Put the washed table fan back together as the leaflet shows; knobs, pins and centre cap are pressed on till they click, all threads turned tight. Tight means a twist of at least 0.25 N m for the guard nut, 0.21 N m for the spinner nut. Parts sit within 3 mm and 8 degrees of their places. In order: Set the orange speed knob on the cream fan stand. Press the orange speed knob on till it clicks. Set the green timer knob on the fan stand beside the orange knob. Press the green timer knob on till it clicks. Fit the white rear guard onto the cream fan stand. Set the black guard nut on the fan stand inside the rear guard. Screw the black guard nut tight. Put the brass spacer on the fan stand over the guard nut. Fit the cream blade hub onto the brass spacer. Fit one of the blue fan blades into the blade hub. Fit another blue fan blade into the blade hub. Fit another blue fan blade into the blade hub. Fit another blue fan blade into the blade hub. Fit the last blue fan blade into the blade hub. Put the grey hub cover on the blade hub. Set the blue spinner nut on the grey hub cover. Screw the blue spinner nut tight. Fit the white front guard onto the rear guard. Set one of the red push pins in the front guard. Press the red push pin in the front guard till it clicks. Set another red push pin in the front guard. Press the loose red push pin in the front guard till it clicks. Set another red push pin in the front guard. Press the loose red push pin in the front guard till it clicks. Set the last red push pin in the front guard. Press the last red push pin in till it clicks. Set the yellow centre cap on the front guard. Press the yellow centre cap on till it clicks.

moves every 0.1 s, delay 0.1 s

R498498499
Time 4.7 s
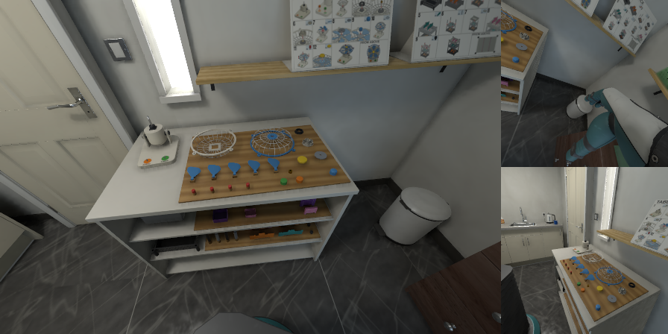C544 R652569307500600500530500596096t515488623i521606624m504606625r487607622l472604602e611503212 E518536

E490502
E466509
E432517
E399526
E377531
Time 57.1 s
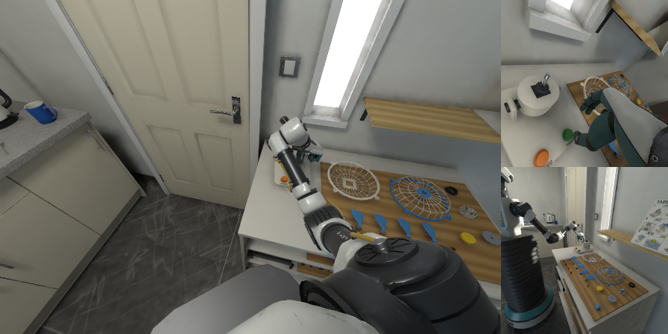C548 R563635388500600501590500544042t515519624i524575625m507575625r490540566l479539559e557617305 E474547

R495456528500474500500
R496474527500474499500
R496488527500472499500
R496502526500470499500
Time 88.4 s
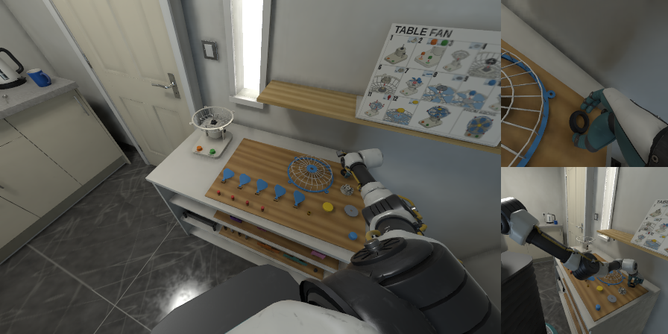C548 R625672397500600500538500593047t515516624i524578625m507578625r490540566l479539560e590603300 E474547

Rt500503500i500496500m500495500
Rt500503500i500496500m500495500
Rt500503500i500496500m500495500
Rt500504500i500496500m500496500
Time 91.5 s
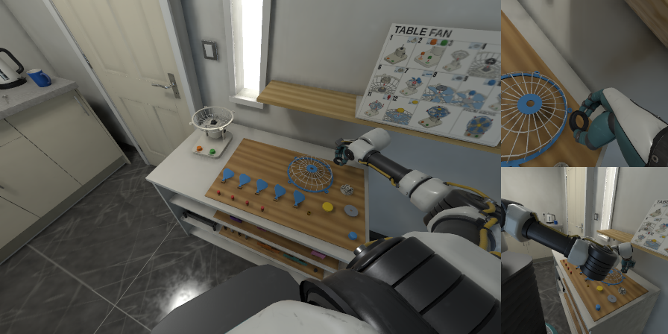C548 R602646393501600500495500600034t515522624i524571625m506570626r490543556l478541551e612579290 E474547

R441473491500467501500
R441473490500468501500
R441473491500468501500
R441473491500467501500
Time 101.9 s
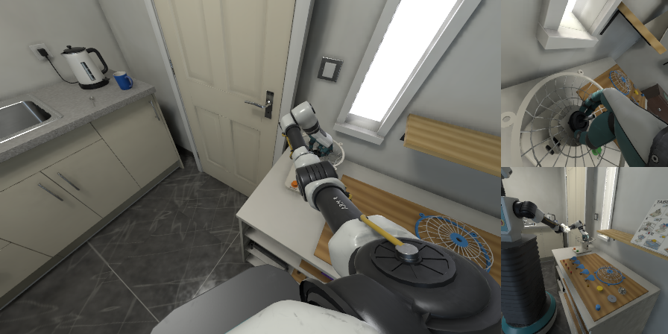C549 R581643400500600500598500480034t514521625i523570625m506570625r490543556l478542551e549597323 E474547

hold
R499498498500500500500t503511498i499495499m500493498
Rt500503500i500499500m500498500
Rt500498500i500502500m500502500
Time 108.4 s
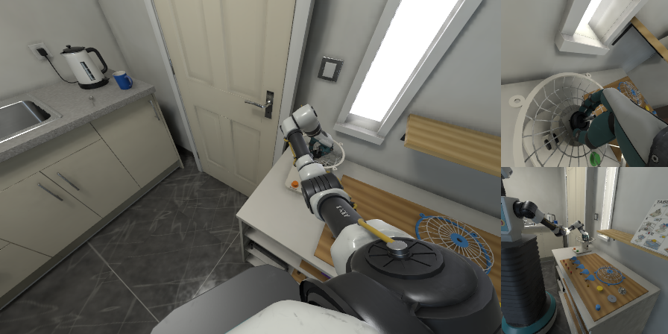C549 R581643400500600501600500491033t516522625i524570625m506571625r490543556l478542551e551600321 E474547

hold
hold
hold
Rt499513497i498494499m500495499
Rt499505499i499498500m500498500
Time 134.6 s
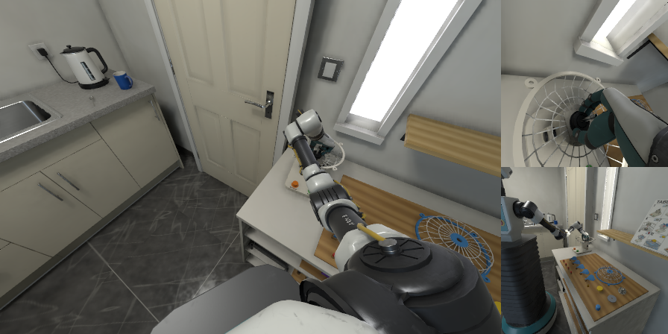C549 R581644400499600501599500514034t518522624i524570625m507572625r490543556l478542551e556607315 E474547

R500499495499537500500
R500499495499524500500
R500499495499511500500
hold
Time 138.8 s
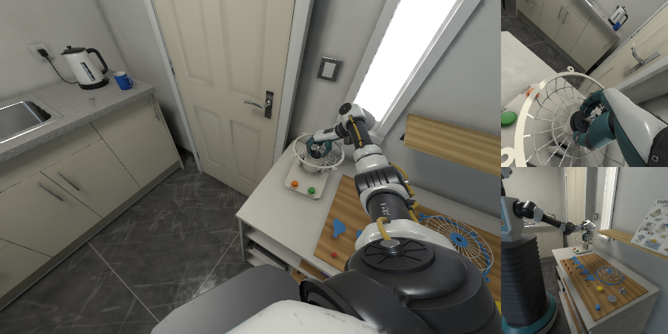C549 R580644400500600500412500547039t515520625i524573625m506574625r490540566l479539559e584592314 E474547

Rt500499500i500495500m500496500
Rt500501500i501500500m500501500
Rt501508498i500498499m500499499r500500499
Rt501515497i499496499m500496499r500500497l500500497
Rt501519496i499492498m500492498l501500497
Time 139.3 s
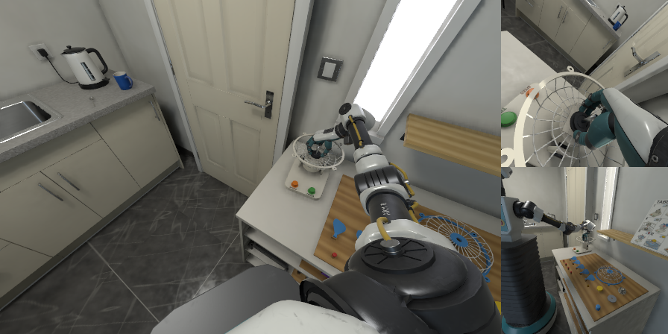C549 R580644400500600500412500547036t515521624i524571625m506572625r490540566l479539559e584592314 E474547

Rt501517496r500500497
Rt501517496i499491498m500491497r500500497l501501498
R499498498l501500498
R500499498500506500500r500500497l500500498
R500499498500520499500r500500497l500500498
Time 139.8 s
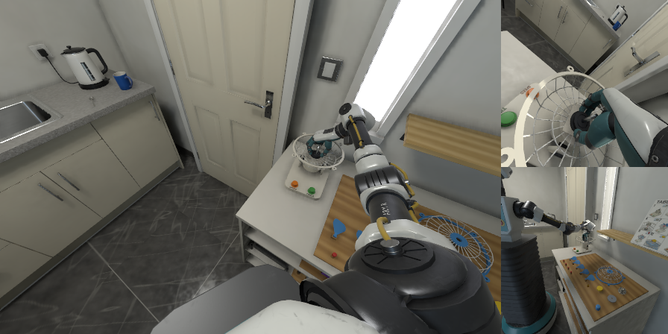C549 R580644400500600500413500548034t515522624i524570625m506572625r490540561l479540555e585592313 E474547

R500499498500532499500
R499499498500539500500r500501498l500501498
R499499498500541500500
R499499499500542500500
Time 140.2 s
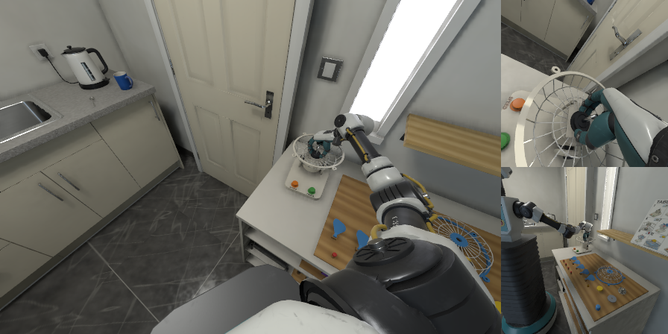C548 R580644400500600500442501582034t514523624i524570625m507573625r491541558l479541552e595596302 E474547

R499499499500543500500r499501499l500501499
R499499499501545500500
R499499498501547500500
R500499498500550500500t503516496r500501499
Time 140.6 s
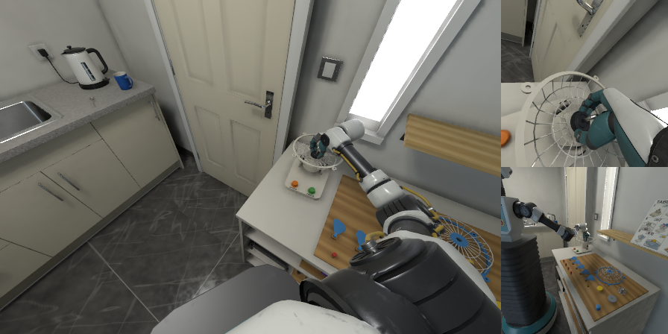C548 R580644400500600500495500600034t514523624i524570625m507573625r490541557l478542551e595602296 E474547

R500499499500556500500
R500499499499561500500
R500499498500564500500
R500499498499565500500
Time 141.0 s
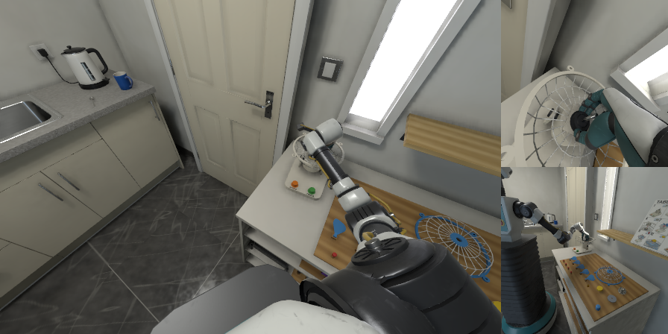C548 R580644400499600500564501577034t515523624i525571625m507573625r490542556l478542551e575612302 E474547

R500499498499564499500
R500498497499559499500
R500498497499550499500t506516497m499491498r500501499
R500499496499542500500
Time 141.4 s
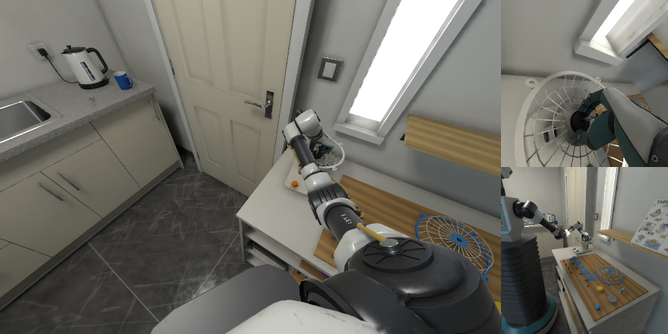C549 R581644400500600500599500513034t510523624i525570625m507573625r490542556l478542551e555606316 E474547

R500499498500536500500t510516497m499490497
R499498499500524500500
R499498500501512500500t514516497i497490498m500495498
hold
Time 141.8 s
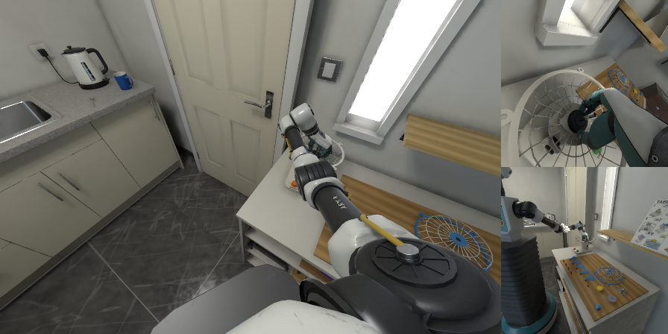C548 R580644400500600499598499480031t509524623i525571625m506569624r490543556l478542551e548597324 E474547

hold
Rt515516496m500494498
Rt508508499i499495499m500497499
Rt499500500i501500500m500499500
Rt500498500i500502500m500502500
Rt501495500i500504500m500505500
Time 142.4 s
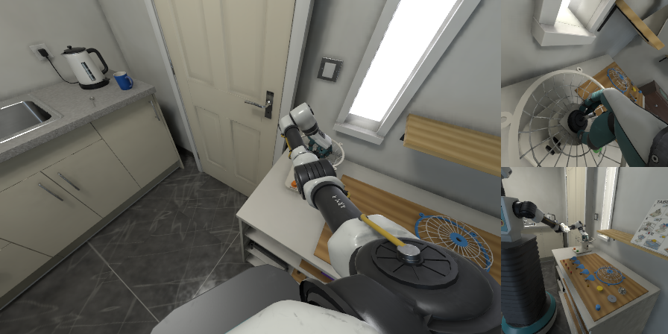C548 R580644400501600500598499479033t507523623i525572625m506570625r490543556l478542551e547596325 E474547

Rt504493500i499506500m500507500r500499502l500499501
Rt506493501i499506500m500507501r500497503l500499504
R500497498t505496501i500503500m500503501r500498506l500499503
Ri500499500r500499504l501499505
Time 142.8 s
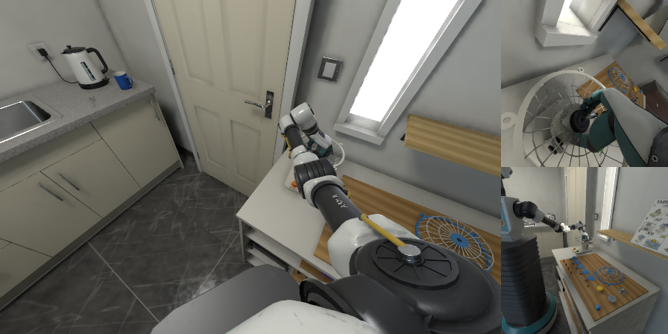C549 R580644400500600500598500479048t513516624i524579625m506578625r490540559l478540554e547596324 E474547

Rt502501500i500499500l501499504
Ri500499500r500500502l501499504
R500498499500493500500r500500502
R500498499500480500500t501500500r500500502
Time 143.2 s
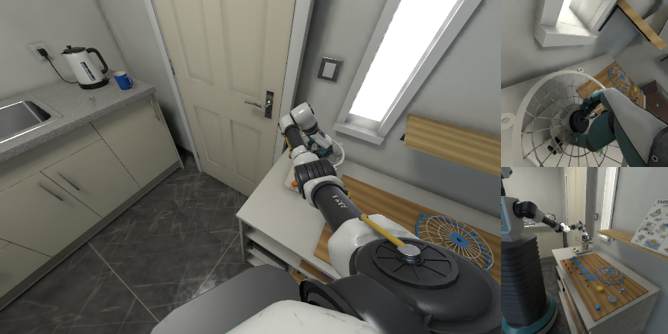C549 R580644400500600500598500479046t514516624i524577625m506577625r490540563l479539558e547596324 E474547

R500498498500468500500r500500502l500500501
R500498497500461500500r500500502
R500498498500457500500r500500502
R499498498500454500500
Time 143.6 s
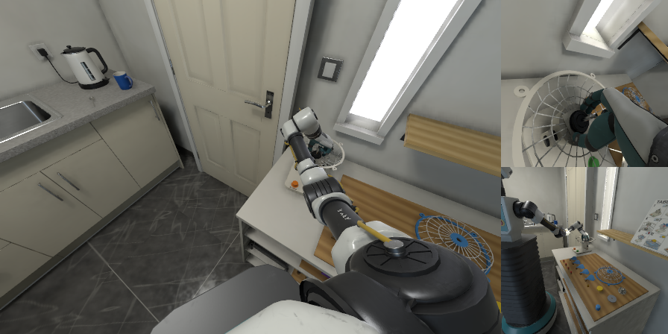C549 R581644400500600500597500526046t515516624i524577625m506577625r490540565l479539560e558609313 E474547

R499498499500456500500
R498498498500471500500
R499498499500487500500
hold
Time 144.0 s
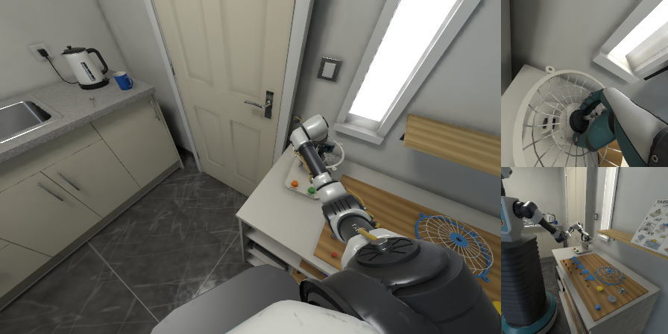C548 R580644400500600499578500563046t515516624i524577625m506577625r490540566l479539560e568613306 E474547

Rt500505500i500495500m500495500
hold
Ri500495500m500495500
Rt500504500i500499500m500499500
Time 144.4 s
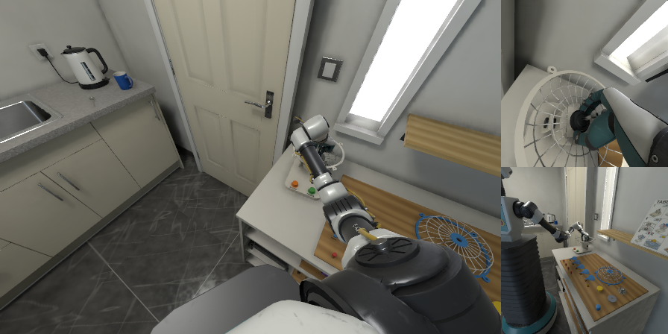C549 R580644400500600499578500563038t515520624i524573625m506573626r490540566l479539560e569613305 E474547

Rt500504500
Rt500505499i499497499m500496499
Rt501517496i499490498m500490497r500500498l500500498
Rt502528491i498484496m500484494r500500497
R499498498500501500500t503530490i498483496m499483494l501500497
R499498498500508500500t503531490i498483496m499482494r500500497
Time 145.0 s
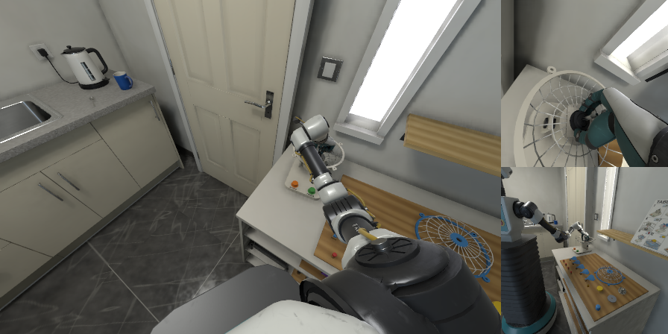C549 R580644400500600499578500562034t515524624i524572625m506572625r490540563l479539557e568613305 E474547

R500498498500517500500r500500497l501501497
R500498498500523500500
R500498497500525500500r500500497l500500498
R500499497500525500500t507531489l500500498
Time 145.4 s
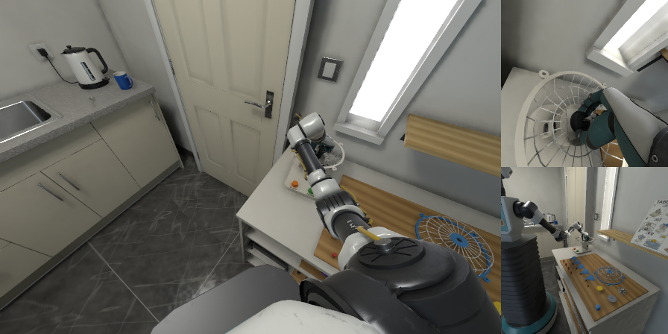C549 R580644400500600500591500542032t511524624i525570625m506572625r490540560l479540555e562611310 E474547

R500499496500525500500r500501497l500500498
R500499496499526500500
R500499495499525500500t512530489l500501498
R500499495499518501500m499481493r499501499
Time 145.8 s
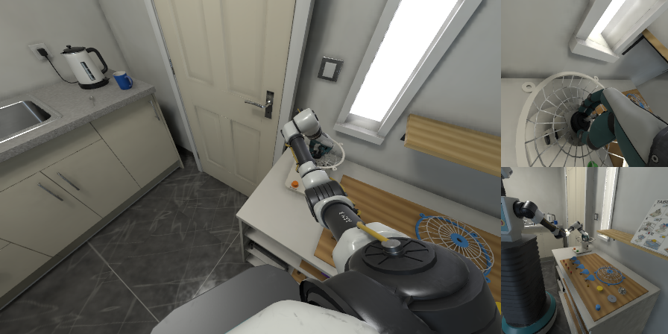C549 R580644401501600500599499513032t508525623i525569625m507573626r491541557l479540552e554606316 E474547

Rt514530490r499501499
hold
Rt516530490r500501499l500501499
hold
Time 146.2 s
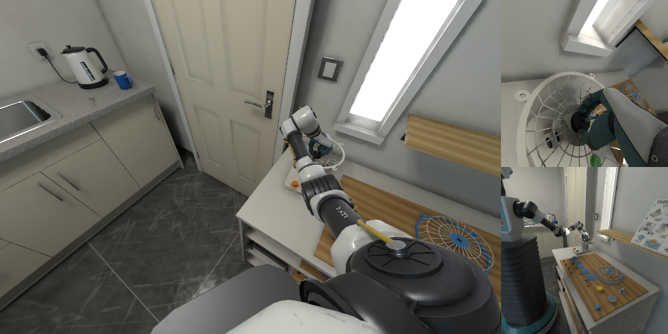C549 R580644400500600500600500507032t509525623i526569625m507573626r490542556l478541551e553605317 E474547

hold
Rt516531489r500501500
hold
Rt517531489
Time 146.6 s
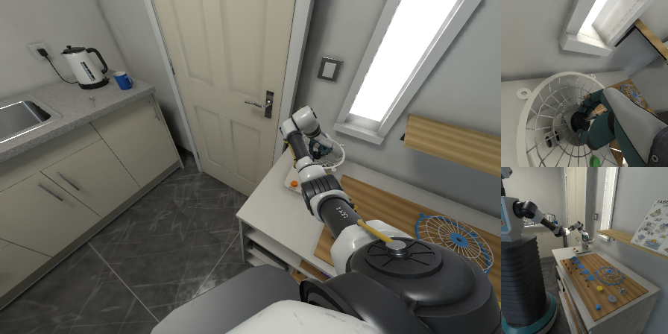C549 R580644400500600500600500507032t511524624i526569625m506573626r490543556l478542551e553605317 E474547

hold
hold
hold
hold
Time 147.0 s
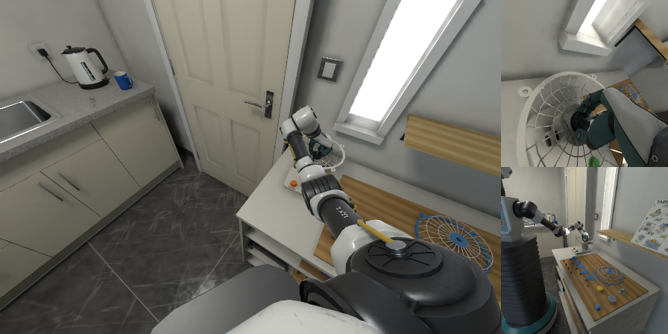C548 R580644400500600500600500507032t512524624i526569625m506573626r490543556l478542551e553605318 E474547

Rt516531488i496484495m499480492
hold
hold
Rt505523492i497488496m500484494
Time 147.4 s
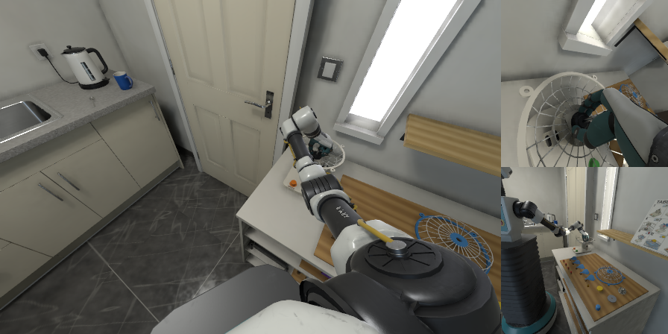C549 R581644400500600500600500506021t530534621i524567625m504571625r490543556l478542551e553604318 E474547

Rt493500501i500497500m501495499
Rt488480507i502506501m501505501
Rt488477507i502509502m501509502
Rt488478505i502510501m500509501
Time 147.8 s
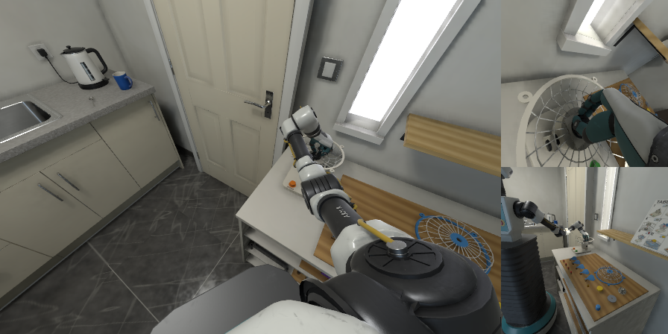C549 R580643400500600500600500505017t529537620i524567625m505571625r490543556l478542551e553604318 E474547

Rt488479502i500508500m500507500r500500503l500499501
Rt489486501m500502500r500500504l501498505
Rt495494500i499503500r500499503l500498504
R500497499t499501500r500498506l501499506
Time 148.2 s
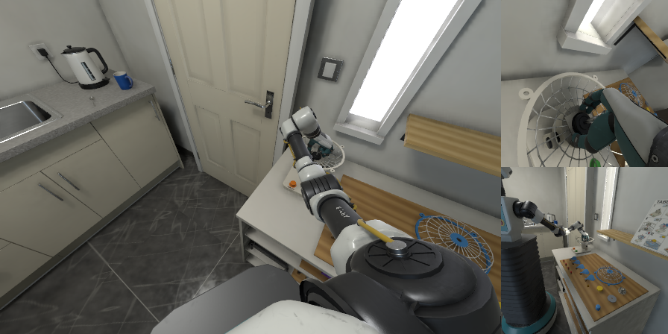C549 R580644400500600500600501505050t514512624i525577625m505578626r490543560l478540554e553605318 E474547

Rt501504500m501499499l500499504
R499497499500498500500r500500503l501500504
R499497498500485500500r500500502l500500502
R500498498500468500500
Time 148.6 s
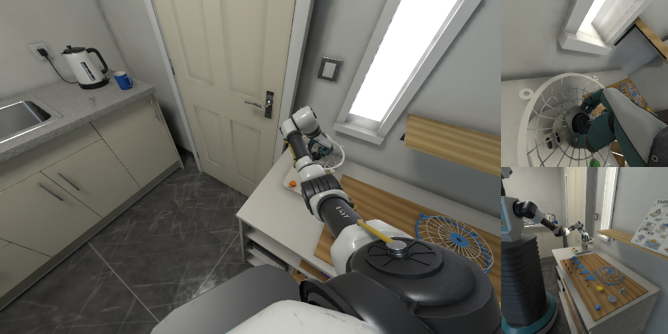C549 R580644400499600499599501510046t515516624i524577625m506577625r490541564l479539559e554605317 E474547

R500499497500455500500
R500498497501453500500t500504500i499495500m500496500r500499501
R499498497501466500500
Rt500499500i500495500m500496500
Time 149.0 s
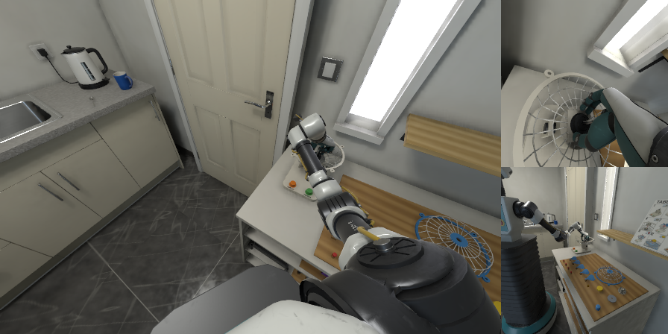C548 R580644400500600500580500560042t516517624i524574625m506574625r490540566l478539559e568613306 E474547

R499498499500496500500t499499500i500495500m500496500
Ri500495500m500496500
Ri500495500m500496500
Ri500495500m500496500
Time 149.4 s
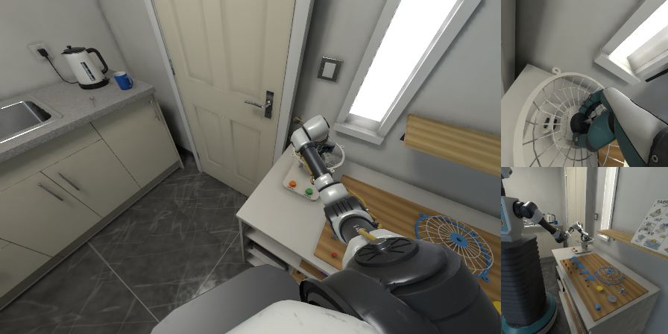C549 R580644400500600500578500563038t515516624i524568625m506570625r490540566l478539559e569613305 E474547

Ri500495500m500496500
Ri500501500m500498500
Rt501513498i499495498m500496498r500500499
Rt502525495i498489496m500490496r500500497l501500497
Rt503534491i498484495m499485494
R499499499500501500500m499484494r500500497
R499499499500508500500t503533490i498484495m499482493r500500497l501500498
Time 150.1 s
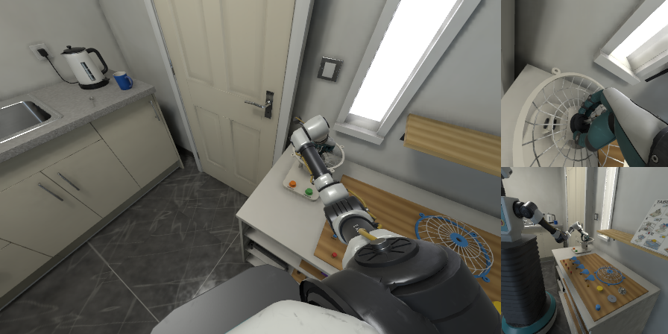C549 R580644400500600500578500563034t515519624i524565625m506570625r490540563l479539557e569613305 E474547

R500499499500517500500t503530492i498486496m500483494l500500498
R500499498500523500500t503531491i498486495r500500497l500500498
R500499497500525500500t502531491i497486496m499481493r500500497l500500498
R500499497500525500500l500501498
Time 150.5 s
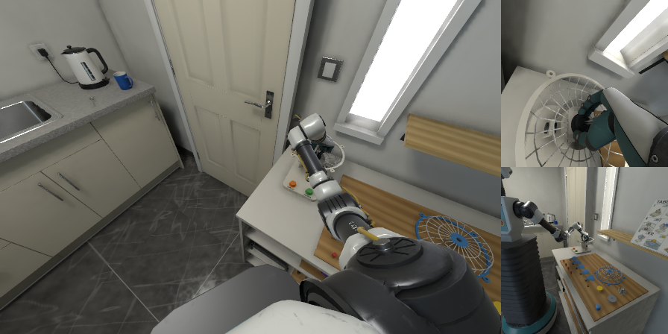C549 R580644400500600500587500549032t515520624i524563625m507570625r490540560l479539555e564612308 E474547

R501499496499525501500t505531491m498480492r500501498l500501498
R501499495499525501500
R501499494499525500500t509530491r499501498l500501499
R500499495499518500500
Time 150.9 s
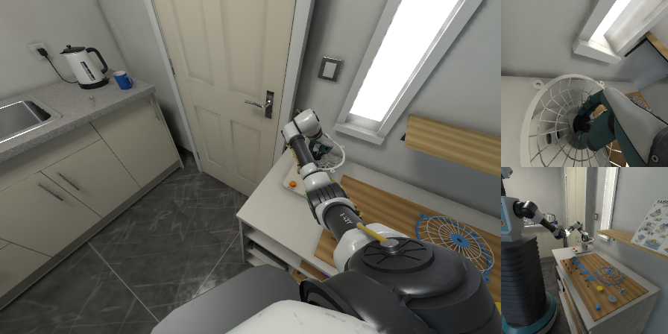C549 R580644400500600501598500517029t511522624i523561625m506570626r491541558l479540552e555607315 E474547

R500499494499510500500t504530490i498486495m499475490r499501499l500501499
Rt500527491r500502499
Rt495521492m500475489
Rt495514495i499493498m501482493
